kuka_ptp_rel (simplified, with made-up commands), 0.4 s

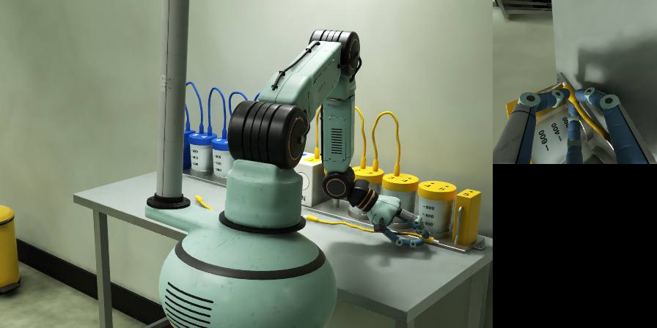R joints -16 62 103 -98 57 27, 539 -50 31, 43 -72 -54, 34 68 -65, 8, tips 0 -17 144, 9 3 145, -9 3 145. Torso joints 315. Base. Camera -970 -802 676, 72 64 -27, 67 -75 0

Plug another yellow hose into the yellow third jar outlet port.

PTP_REL {A1 -0.02, A2 -1.38, A3 0.87, A4 0.35, A5 -0.07, A6 -0.60}
GRIP(18.5)
